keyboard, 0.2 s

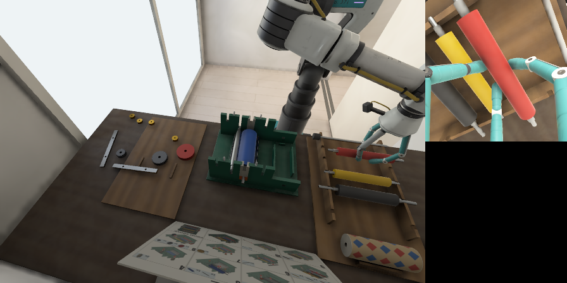R 481 549 366, 0 100 0, 96 0 29, 31, tips 0 -20 198, 20 13 203, -18 12 199. Base. Camera 644, -3 77 63, 100 4 0

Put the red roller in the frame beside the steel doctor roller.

> a15 r38 w3 q2 x15
